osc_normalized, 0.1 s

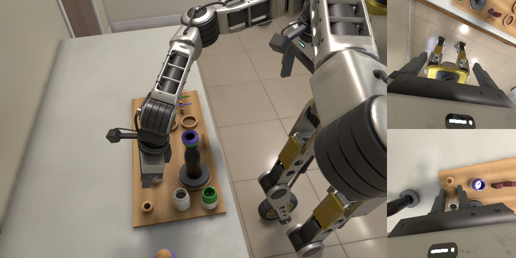R 566 -14 152, 28 -3 -96, -9 -100 0, 28. L 214 29 371, 0 0 -100, 0 -100 0, 110. Base. Camera 535 413 763, -16 -66 -74, -96 29 -5

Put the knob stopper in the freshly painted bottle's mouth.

[-0.075, -0.032, 0.124, -0.001, 0.004, 0.062, 1.00, 0.000, 0.000, 0.000, 0.000, 0.000, 0.000, -1.00, 0.000, 0.000, 0.000]
